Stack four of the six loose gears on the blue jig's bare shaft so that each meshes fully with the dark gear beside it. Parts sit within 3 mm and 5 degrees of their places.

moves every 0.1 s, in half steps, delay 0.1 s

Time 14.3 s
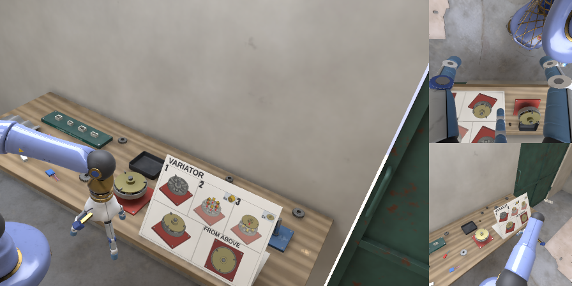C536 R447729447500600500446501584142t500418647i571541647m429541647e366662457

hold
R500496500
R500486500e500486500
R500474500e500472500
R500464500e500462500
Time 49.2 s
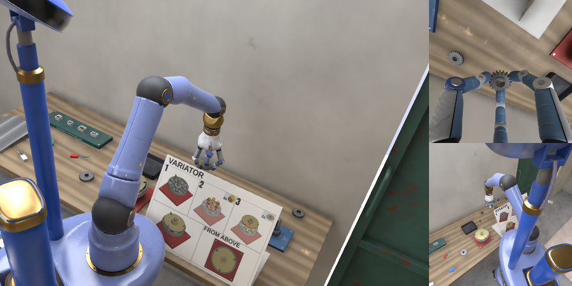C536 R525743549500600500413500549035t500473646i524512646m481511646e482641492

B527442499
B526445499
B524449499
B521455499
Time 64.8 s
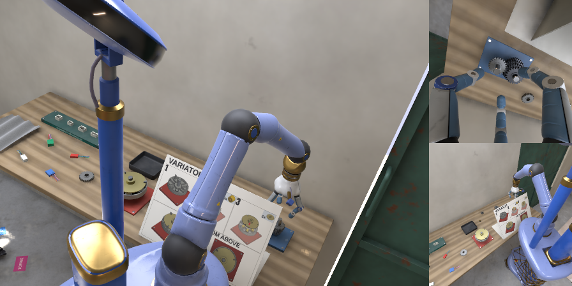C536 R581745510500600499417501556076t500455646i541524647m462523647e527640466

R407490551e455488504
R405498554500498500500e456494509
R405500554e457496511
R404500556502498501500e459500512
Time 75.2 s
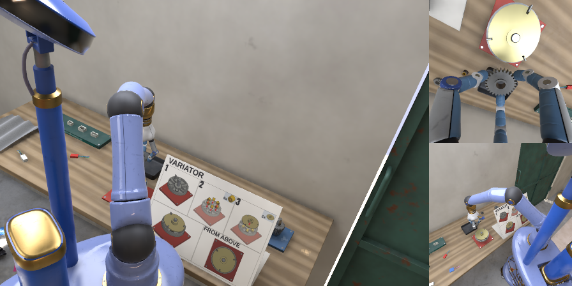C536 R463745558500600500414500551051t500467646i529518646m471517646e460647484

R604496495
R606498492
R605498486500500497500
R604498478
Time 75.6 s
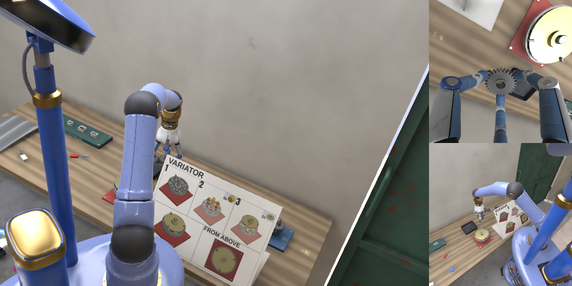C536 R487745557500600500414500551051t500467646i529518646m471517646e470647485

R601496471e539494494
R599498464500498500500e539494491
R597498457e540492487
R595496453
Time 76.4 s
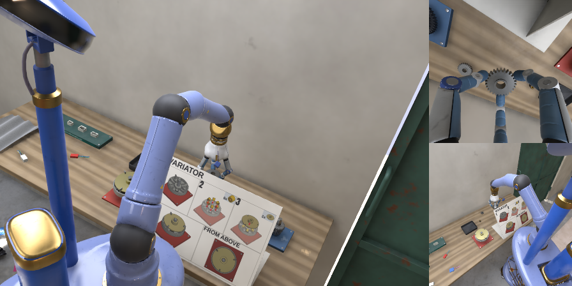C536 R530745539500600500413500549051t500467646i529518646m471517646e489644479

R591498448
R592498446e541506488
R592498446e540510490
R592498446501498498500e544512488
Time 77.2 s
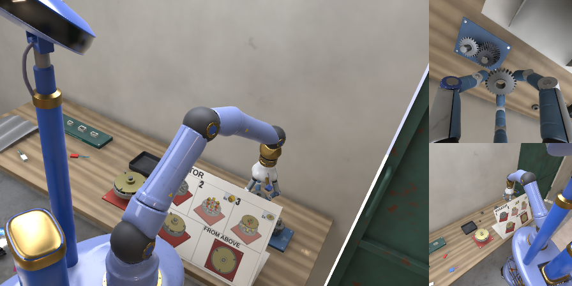C536 R571744516500600500412500548051t500467646i529518646m471517646e510649473

R577514453
R562528464
R537534480
R513530492
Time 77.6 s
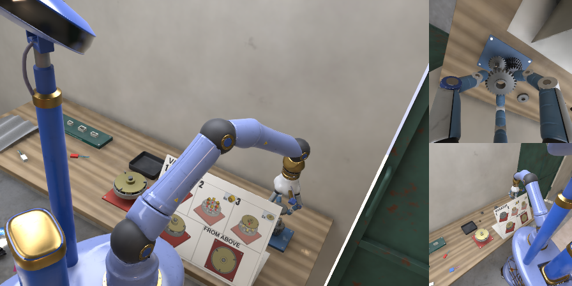C536 R587749507500600500412500548051t500467646i529518646m471517646e520656471

R501516498
R498504499500498500500
hold
hold
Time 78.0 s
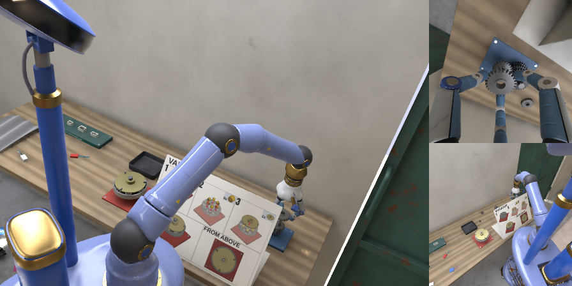C536 R587752506500600500412500547051t500467646i529518646m471517646e521656472

R500498500
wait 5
R497498500
hold
hold
hold
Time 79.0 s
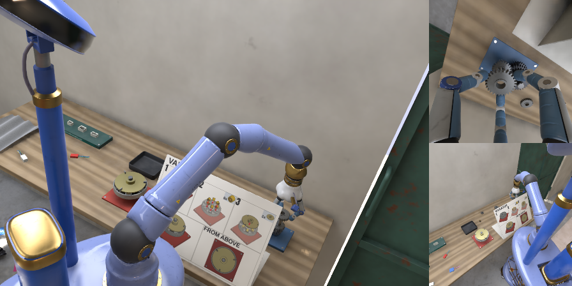C536 R587752506500600500412500547051t500467646i529518646m471517646e520656472

R497502498
R494506498500498500500
R496506499t499513496m517492494
R498506499
R498508499
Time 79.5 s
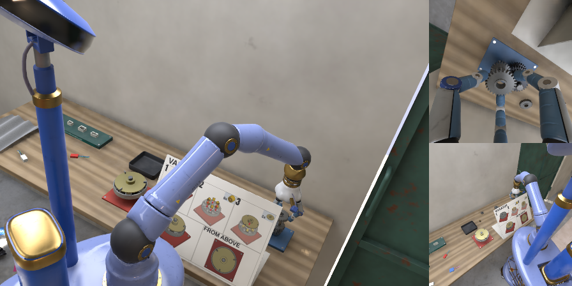C536 R586753506500600500411500546051t500467646i529518646m471517646e520656472

R498508499
R500508500
R500510500
R500514500
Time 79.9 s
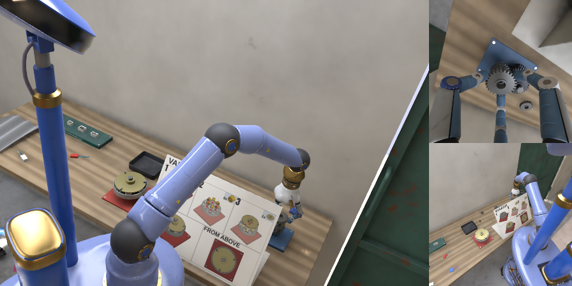C536 R586755506501600500411500546051t500467646i529518646m472518646e521657472

R500516500
R497516500
R497516500
R498518499
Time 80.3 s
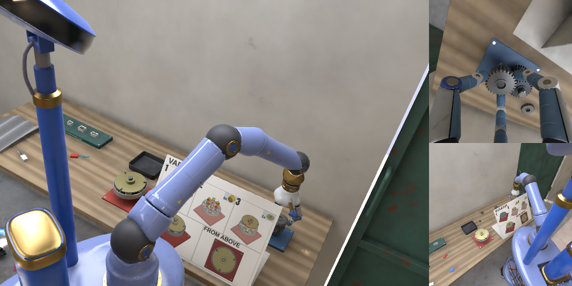C536 R586759506501600500411500546051t500467646i529518646m471517646e522659473

R498516499
hold
hold
hold
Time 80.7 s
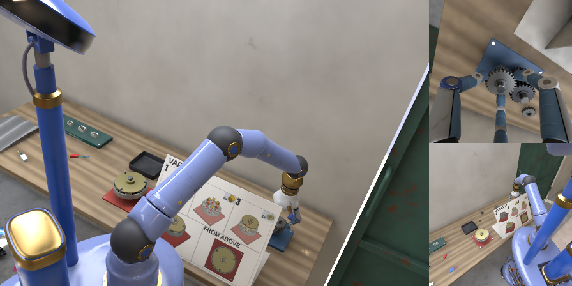C536 R586762506500600500411500546051t500467646i529518646m471517646e522660473

Rt500506499i492496498m508495498
Rt500501500i500500501m501500500
Rt500499500i501501500m499501500
R500496500t500499500i501501500m499501500
R499484502t500499499i502501499m499501499
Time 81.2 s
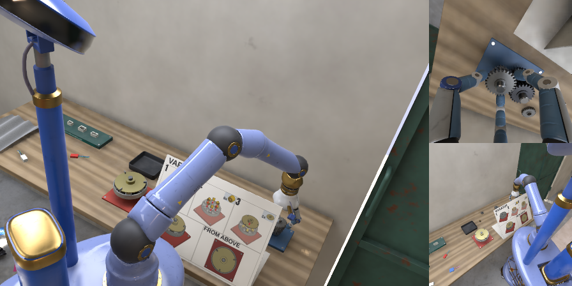C536 R586762506500600500411500546055t500465647i530518647m469518647e522659473

R499470502t500498500i502501500m498501500
R498452499t500492500i507504500m493504500e485482496
R500436497t500486500i512506500m488507500e482476494
R499422492t500483500i515508500m485508500
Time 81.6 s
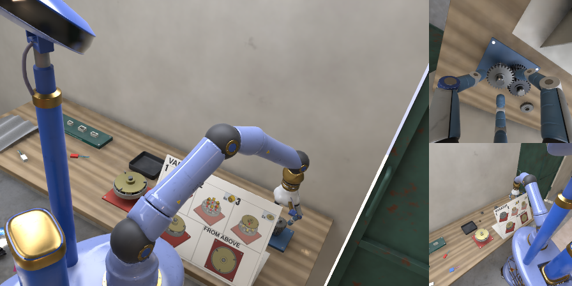C536 R586753506501600500411500546064t500460647i535521647m465520647e519655472

R498420483
R499428474t500493500
R501438471
R501456476m499501500
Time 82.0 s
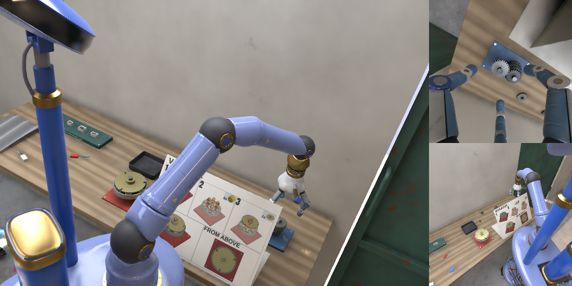C536 R586737502501600501411500546093t500445646i547528647m453527647e516648466

R500474483
R500488490
R501496496
hold
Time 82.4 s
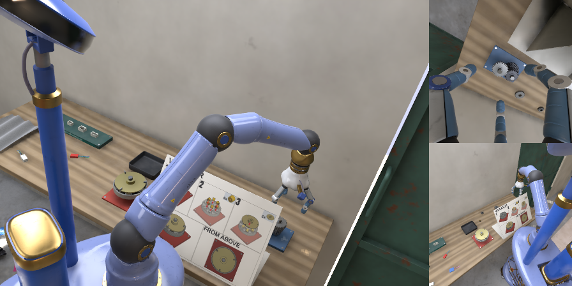C536 R586732499501600500411500546094t500445646i548528646m452528647e515646464

hold
hold
hold
hold
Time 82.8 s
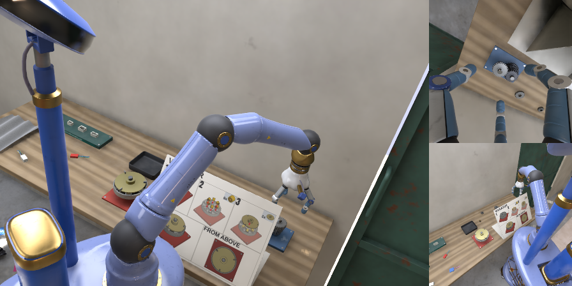C536 R586732498500600500411500546094t500445646i548528646m452528647e515646464

hold
hold
hold
hold
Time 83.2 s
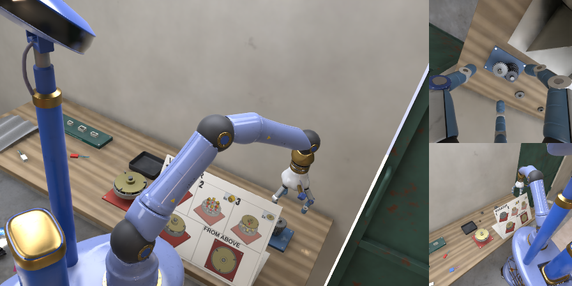C536 R586732499500600500411500546094t500445646i548528646m452528647e515646464

done
